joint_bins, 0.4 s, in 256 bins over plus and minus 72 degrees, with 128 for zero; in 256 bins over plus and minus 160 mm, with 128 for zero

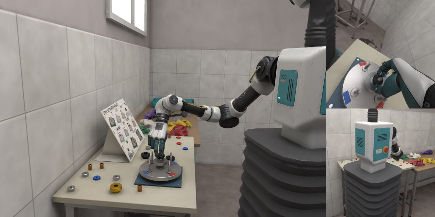R joints 9 44 103 76 -87 -53, 417 -336 960, 0 0 -100, 40 92 0, 31, tips 15 24 125, 24 70 126, 6 70 126, -10 40 66, -21 39 59. Torso joints 451. Base. Camera 570 702 1379, -15 -97 -20, -99 15 2

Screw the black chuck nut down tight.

119 132 135 123 144 148 38 128 134 126 127 123 127 128 127 126 128 128 125 128 128 125 128 128 128 128
